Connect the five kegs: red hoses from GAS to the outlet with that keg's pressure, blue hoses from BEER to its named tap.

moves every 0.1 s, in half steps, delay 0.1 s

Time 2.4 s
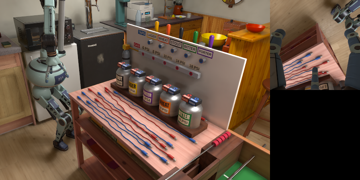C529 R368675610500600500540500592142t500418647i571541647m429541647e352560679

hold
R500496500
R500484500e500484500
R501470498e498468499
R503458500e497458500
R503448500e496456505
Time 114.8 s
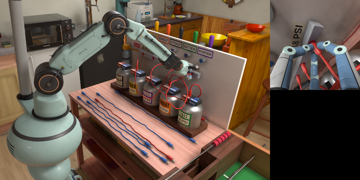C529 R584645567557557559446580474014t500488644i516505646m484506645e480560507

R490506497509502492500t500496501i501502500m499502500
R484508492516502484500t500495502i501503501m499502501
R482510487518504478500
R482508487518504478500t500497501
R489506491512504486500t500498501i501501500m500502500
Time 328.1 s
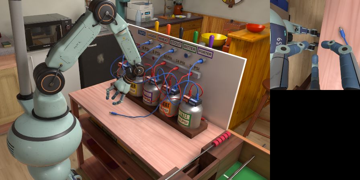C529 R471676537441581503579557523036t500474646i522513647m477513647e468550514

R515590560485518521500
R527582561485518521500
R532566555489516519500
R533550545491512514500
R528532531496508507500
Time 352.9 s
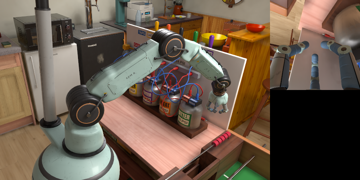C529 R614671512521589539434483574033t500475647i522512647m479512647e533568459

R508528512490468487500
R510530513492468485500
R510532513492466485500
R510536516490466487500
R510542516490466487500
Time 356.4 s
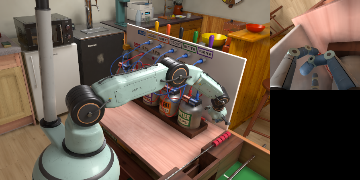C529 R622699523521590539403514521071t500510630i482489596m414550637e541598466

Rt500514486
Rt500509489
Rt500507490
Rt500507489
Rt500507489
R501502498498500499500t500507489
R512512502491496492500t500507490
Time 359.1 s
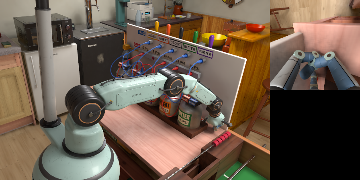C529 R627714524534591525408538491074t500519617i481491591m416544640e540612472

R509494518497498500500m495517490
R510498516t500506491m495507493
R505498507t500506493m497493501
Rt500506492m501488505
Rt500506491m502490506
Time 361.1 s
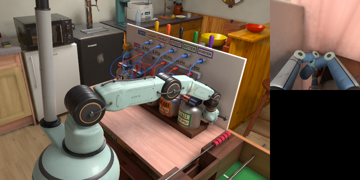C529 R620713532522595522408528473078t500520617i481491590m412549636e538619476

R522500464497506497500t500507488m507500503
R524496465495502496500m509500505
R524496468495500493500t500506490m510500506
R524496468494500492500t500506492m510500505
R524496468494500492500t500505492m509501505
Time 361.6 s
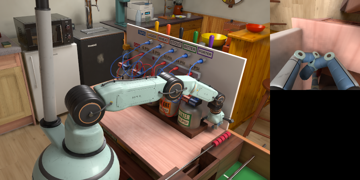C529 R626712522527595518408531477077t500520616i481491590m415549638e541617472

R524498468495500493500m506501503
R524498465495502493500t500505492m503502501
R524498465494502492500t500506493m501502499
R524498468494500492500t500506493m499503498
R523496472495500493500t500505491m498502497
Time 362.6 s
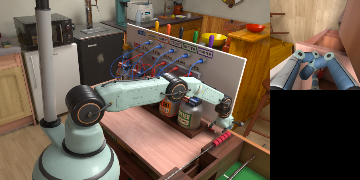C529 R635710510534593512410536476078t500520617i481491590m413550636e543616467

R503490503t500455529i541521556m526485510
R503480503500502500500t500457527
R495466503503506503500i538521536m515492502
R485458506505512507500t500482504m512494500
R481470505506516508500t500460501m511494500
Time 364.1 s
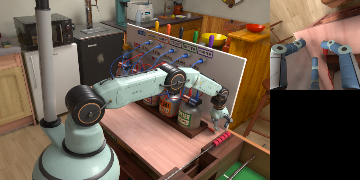C529 R624703518523596516404519521042t500470647i521512646m472516646e541605471

R480502515509522510500t500503500m504498500
R479502516509522510500i498499499m502499499
R479502516509522510500t500507498i491495497m509495497
R481502513509518508500t500503499i497498499m503498499
R489500507506512505500t500507497i492496497m509495497
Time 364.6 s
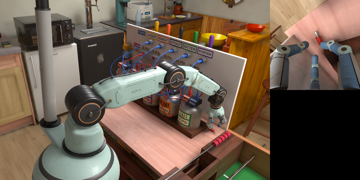C529 R619704522518596520409508540031t500476646i519511645m478513645e540604472

R495500503t500497501i505503502m498501502
Rm497502502
hold
hold
R500510503500504500500
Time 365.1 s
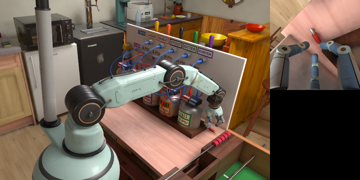C529 R617704523517596522411505545031t500476646i520512646m480512646e540603472

R501522506500508500500
R502528504
R500528500
R500526500
R500524500
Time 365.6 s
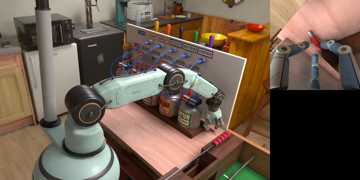C529 R618709524517596521413505548032t500476646i521512646m479512646e540608473

R500516500
Ri502501501
Ri504502502
Ri505503503
Rt500505500i500500503m505497500
Ri501500501m503498499
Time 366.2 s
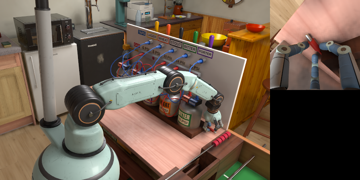C529 R617712524517596521413505548030t500476646i518510644m479512646e540610473

Rt500508497i494496498m510494496
Rt500512494i488492493m515491491
Rt500513493i486491492m516491491
Rt500512495i487490493m511494494
Rt500509497i490492496m508496497
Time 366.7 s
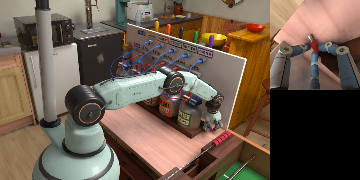C529 R617712524517596521413505548015t500482644i513510643m489505642e540610473

Rt500506498i493494497m505498499
Rt500508497i490492496m507497497
Rt500511496i488491494m510496495
Rt500512494i486490492m512495493
R501504498500502500500t500513494
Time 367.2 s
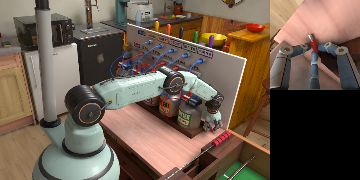C529 R617712524517596521413505548014t500482645i513510644m489505643e540610473

R498506493499506502500i486489492m512494493
R497506487496510502500
R502506473495516503500
R505506457496520505500
R497506441494528508500
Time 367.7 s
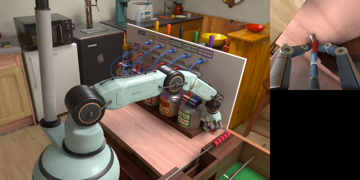C529 R618712520518597517417505556013t500484645i511510644m488504643e540608471

R485508430492534509500
R470508433492536509500
R456508440492534509500
R445510444493534512500
R440510444494536513500
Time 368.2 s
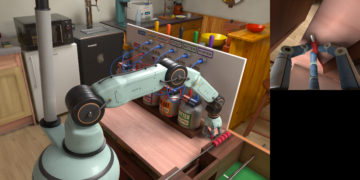C529 R612712505515598509435503576013t500484645i510510644m487503643e541598468

R441510446494536513500
R443510447494534513500
R441510449497534513500
R437510448497536513500
R439510449497536513500
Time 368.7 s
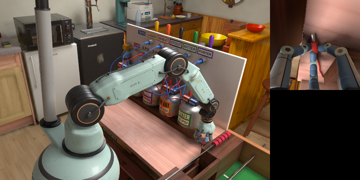C529 R597712491507600502463501593012t500484645i510510644m488502642e539586465

R440510450498534512500
R436510449498536509500
R433510449498536506500
R432512454498534506500
R431512458495534509500
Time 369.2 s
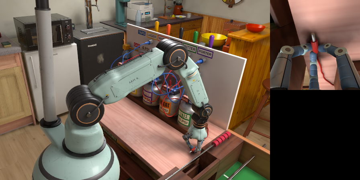C529 R582712479501600500496500600012t500484645i510510644m488502642e537576461

R425512461493536512500
R423512467494536513500
R421512473493536515500
R422514482491534514500
R420514490490534512500
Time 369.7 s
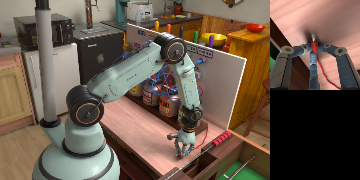C529 R564712470493600497528504596012t500485645i510510644m488502641e534570459

R415512499488536511500
R416512511487536510500
R421512520488534508500
R425510531489534504500
R427510538489534501500
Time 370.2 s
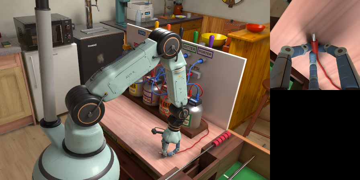C529 R544712471485598491556516581012t500484645i510510644m488500641e529567465

R429510542490534499500
R432508545490534497500
R436508548489534494500
R439508548491534495500
R460508532494522498500
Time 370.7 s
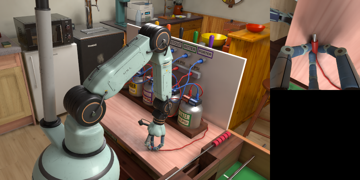C529 R527712482485598487579520557012t500484645i508510643m487499641e520566477

R484508513
hold
hold
R476508522497512497500
R453506544494526495500
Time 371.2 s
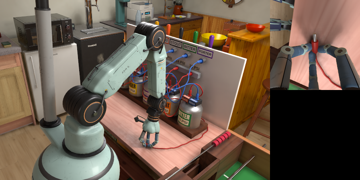C529 R522712486485598486585520549012t500484645i508510643m487499641e517566481

R443506556492534491500
R443506559492536491500
R447506557494534492500
R448506556494534492500
R447506557495534491500
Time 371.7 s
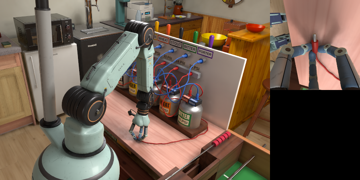C529 R509712500489598483597515521012t500484645i508510643m487499641e505566491

R447506560496534489500
R447506560499534489500
R450508560501534490500
R449508561503536490500
R448508563503534490500
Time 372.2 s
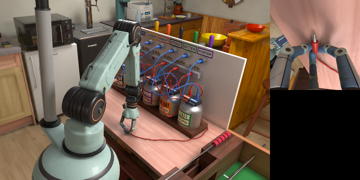C529 R495712515493598482599505490012t500485645i508511643m487500642e493567500

R442508566505528491500
R440510572508522491500
R436510580511512493500
R432510584511504496500
R431510583513502497500
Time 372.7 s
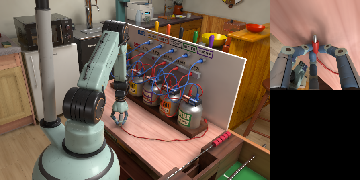C529 R481712533498599488595498468012t500486644i509512644m487501642e479569506

R433510580513500497500
R434510583514500499500
R434510583513500500500
R432510584513500500500
R434510583514500502500
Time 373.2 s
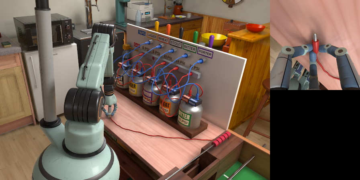C529 R461712556500600499595500467011t500486644i510511644m488500641e464576512

R434510586517500501500
R434510586517500501500
R434512583514500502500
R435512581513500503500
R434512583515500504500
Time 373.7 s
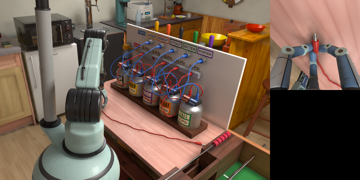C529 R444712578500599512594504467011t500486644i510511644m488500641e453585515

R431512586517500504500m513499496
R430510587517500504500
R434510586516498506500
R443510572515498504500
R455510557512500505500
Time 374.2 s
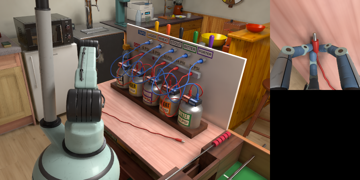C529 R427712601496597525594512469011t500486644i511511644m489500641e445599518

R467510540507500504500
R478510526506500502500
R487510515
hold
hold
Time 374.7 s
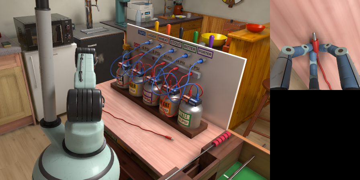C529 R421712608494595530594515470011t500486644i512510644m490500641e442605518

hold
Rt500508496i488490493m509499497
Rt500500499i496495497m500503501
Rt500492502i506501501m490509505
Rt500489503i510503502m487511506
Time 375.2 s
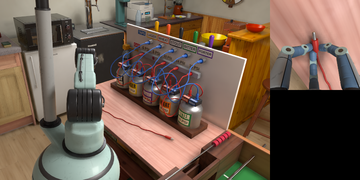C529 R421713608494595530594515470012t500484644i513510645m490500641e442605518

Rt500489502i510503502m485513506
Rt500495501m485514506
Ri502501501m483515507
Rm482517507
R503508497i499500500m481518507
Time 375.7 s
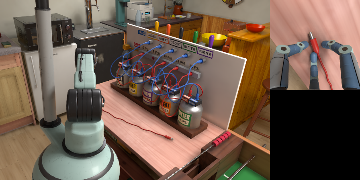C529 R420712609494595531594516470029t500474647i523513647m485505642e442605518

Rm480519508
R503508497m480519508
R503506497m479519507
R503496497m478519507
R503480497m478518506
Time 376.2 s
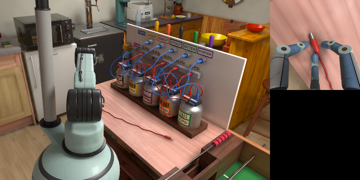C529 R420711609494595531594516470032t500474647i522513647m482511645e442605518

R502458494
R505438491m488508502
R510424488m507493499
R518426478m514487497
R519440477m515487496
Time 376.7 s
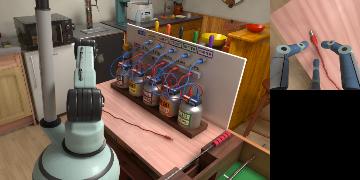C529 R422698607494595530594516470049t500474647i522513647m462526651e443592516

R518460478
R512480486m505496498
hold
R501500498
hold
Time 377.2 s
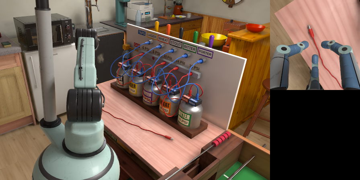C529 R426688603494595530594515470036t500474647i522513647m478513646e446580513

hold
B500501500
B500504500
B500508500
B500512500
B500516500
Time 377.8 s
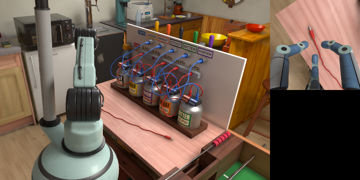C529 R424688604494595530594515470035t500474647i522513647m478513646e445580514

B500520500
B500523500
B500526500
B500530500
B500532500
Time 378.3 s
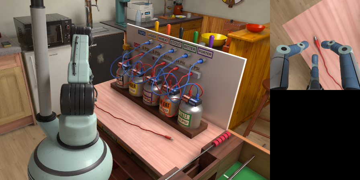C529 R416688614494595530594515470035t500474647i522513647m478513646e438580523

B500533500
B500535500
B500537500
B500538500
B500538500
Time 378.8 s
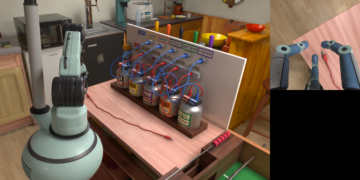C529 R404688629494595530594515470035t500474647i522513647m478513646e426580537

B500538500
B500537500
B501536501
B501534501
B500533500
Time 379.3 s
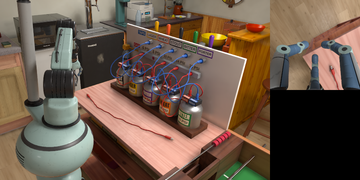C529 R389689646494595530594515470035t500474647i522513647m478513646e410580556

B500530500
B500527500
B500524500
B500521500
B500518500
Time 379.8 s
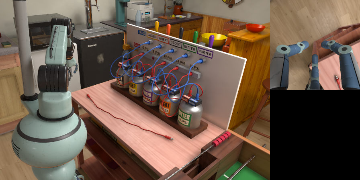C529 R380689657494595530594515470035t500474647i522513647m478513646e401580567

B500514500
B500510500
B500506500
hold
hold
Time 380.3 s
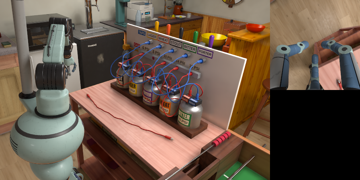C529 R377689661494595530594515470035t500474647i522513647m478513646e398580571

R509500489496500502500
R519502480493502505500
R527504471491502511500
R534504463486500517500
R544504453484500526500
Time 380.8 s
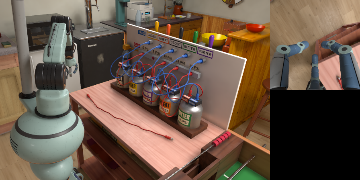C529 R383689654487596523593520468035t500474647i522513647m478513646e403577570

R549502447484502531500
R550502446487506534500
R550504446491508536500
R548504446493510536500
R548502446498512537500
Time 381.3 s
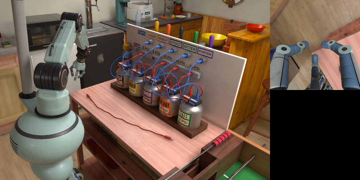C529 R395690639459590516580544459035t500474647i522513647m478513646e420572567

R546500447502514535500
R546500447504518532500
R546498447507522529500
R545498446509526526500
R543496445511528522500
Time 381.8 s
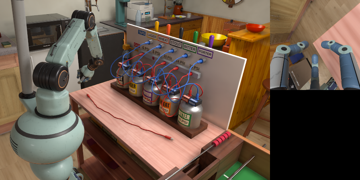C529 R407689627440575528558565450035t500474647i522513647m478513646e434569563

R542494446512530517500
R543498445513532513500
R544504448513532506500
R539522450513532500500
R534540456509532495500
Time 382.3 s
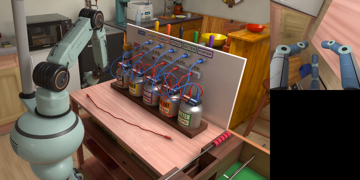C529 R419689612444563554534576445035t500474647i522513647m478513646e445565556

R525554474509526489500
R510556491507518485500
R501550498503510487500
R497536503502504491500
R499518504
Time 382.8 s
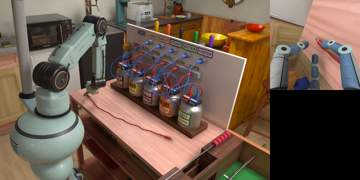C529 R423703608461564566532577445035t500474647i522513647m478513646e449576560

hold
R500500500
hold
R499502502t500505500i496497500m504498500
R492514509
R487528515500498500500t500502500i499499500m502499500
R490530512t500507497i491495496m508495496
